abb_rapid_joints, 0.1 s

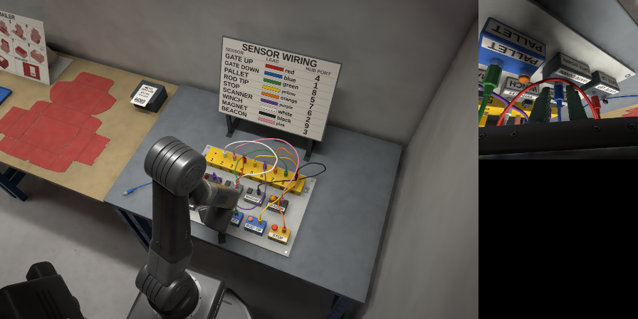R joints 18 29 123 82 30 -129, 389 -1 891, 48 36 -80, -60 80 0, 23. Torso joints 463. Base. Camera -119 -367 2116, 49 24 -84, 34 -94 -6
MoveAbsJ [17.9,29.4,122.7,81.9,29.8,-129.3], vmax, fine, tool0;
g_MoveTo 22.6;
Set_torso [462.9];
Set_base [0.0,0.0,0.0];

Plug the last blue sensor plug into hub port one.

MoveAbsJ [16.2,19.8,123.2,67.9,31.2,-111.5], vmax, fine, tool0;
